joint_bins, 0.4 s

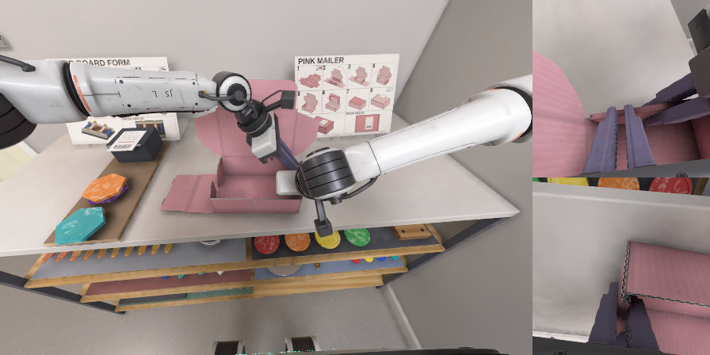R joints 110 28 -117 126 -123 73 -73, 476 -103 35, 59 -3 -81, 3 100 -1, 10. L joints 104 16 -106 84 -65 47 -33, 516 -96 89, 12 -55 -82, -99 2 -16, 10. Torso joints 311. Base. Camera 147 -2 422, 70 -3 -71, -4 -100 0

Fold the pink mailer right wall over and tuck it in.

128 128 128 128 128 128 128 18 128 128 128 128 128 128 128 21 128 128 128 128
